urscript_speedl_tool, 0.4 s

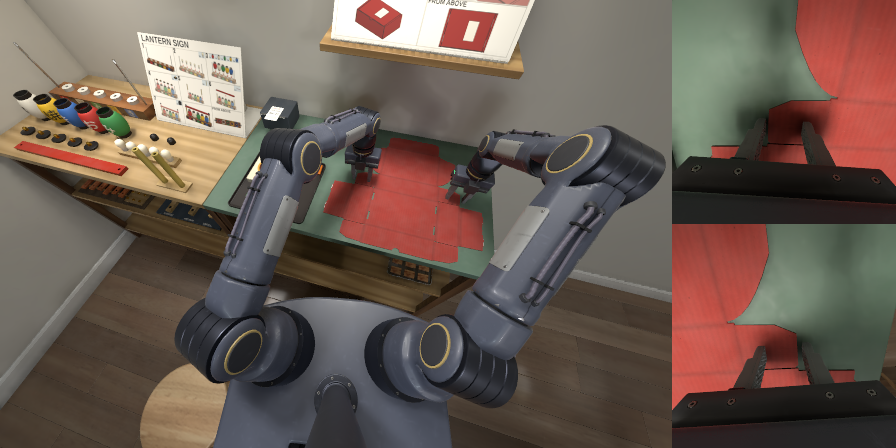R 408 658 483, -5 100 1, 96 5 -28, 44. L 91 656 574, 5 100 -1, 96 -6 -28, 44. Base. Head 5 60. Camera 671, 0 87 50, 100 0 0

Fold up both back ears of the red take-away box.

speedl(in_tool([-0.002, -0.022, 0.003, 0.01, 0.00, 0.00]), a=5) # right
rq_move(153) # right
speedl(in_tool([-0.002, 0.020, 0.002, 0.00, 0.00, 0.00]), a=5) # left
rq_move(153) # left
set_base([0.000, 0.000, 0.000])
set_head([0.00, 0.00])
